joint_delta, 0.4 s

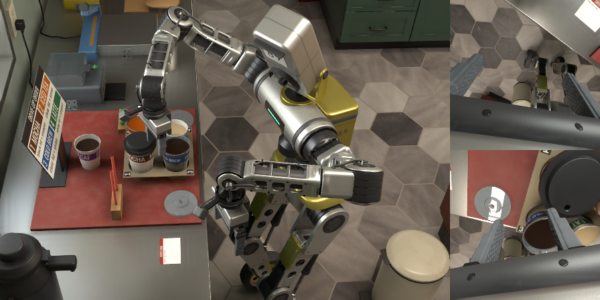R joints 123 27 -110 95 118 -85 52, 439 -100 197, 1 0 -100, 16 -99 0, 59. L joints -22 129 35 102 126 -89 31, 394 314 251, 0 0 -100, 0 -100 0, 110. Torso joints 435. Base. Camera 813 1167 1461, -30 -65 -70, -92 40 3

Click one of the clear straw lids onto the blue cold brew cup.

R448403517529470566493500 B500500500
